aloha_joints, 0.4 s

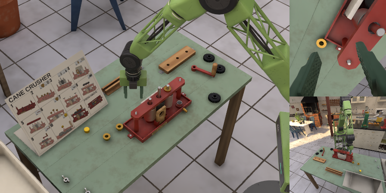R joints 7 39 108 0 34 74, 817 -91 188, 0 0 -100, -99 -16 0, 56. Torso joints 716. Base. Camera 585 1069 1499, 10 -66 -74, -99 -16 1
[0.119, 0.675, 1.878, -0.002, 0.587, 1.295, 0.54, 0.716, 0.000, 0.000, 0.000]

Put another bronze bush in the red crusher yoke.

[0.072, 0.733, 1.801, -0.002, 0.604, 1.920, 0.54, 0.716, 0.000, 0.000, 0.000]
